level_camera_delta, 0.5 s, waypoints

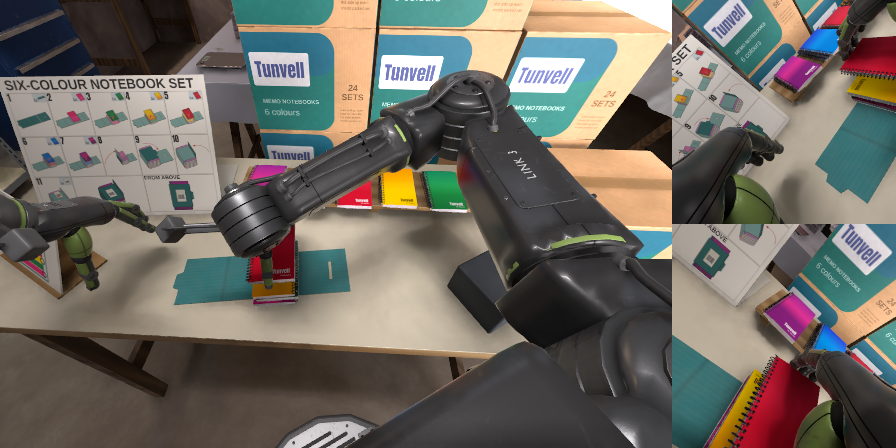R -117 434 319, 0 100 1, -9 -1 100, 96, tips 15 -24 116, 21 117 117, 4 118 119, -12 118 115, -29 109 98. L -351 394 283, 1 100 2, -32 2 -95, 96, tips 15 12 123, 21 -106 124, 4 -106 125, -13 -107 122, -28 -104 102. Base. Camera 1320, 0 75 66, 100 0 0

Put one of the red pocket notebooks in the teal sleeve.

R499518502500500500500t498502500i500492504m501494501r500497501l500499501 L500500500 B500500500
